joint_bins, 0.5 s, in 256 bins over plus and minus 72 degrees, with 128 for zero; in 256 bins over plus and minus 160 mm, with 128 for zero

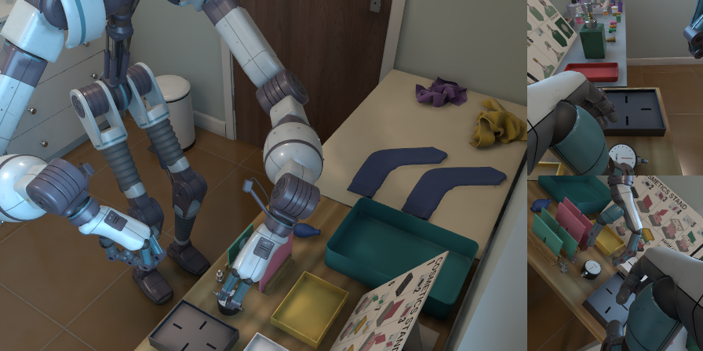R joints 21 44 11 119 60 -81 -15, 574 -406 895, -1 -1 -100, 86 51 -1, 15, tips 24 34 133, 26 83 135, 8 54 93. L joints 74 2 -55 65 72 -68 -8, 714 -256 826, -41 -18 -89, -49 87 5, 65, tips 22 -15 153, 30 -101 155, 6 -101 154. Torso joints 479. Camera 1277 -725 1769, -53 54 -65, 72 70 0

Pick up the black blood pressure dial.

128 128 128 128 128 128 128 31 128 128 128 128 128 128 128 128 128 124 126 126 119 129 135 119 141 128 128 128 128 128 128 128 128 128 128
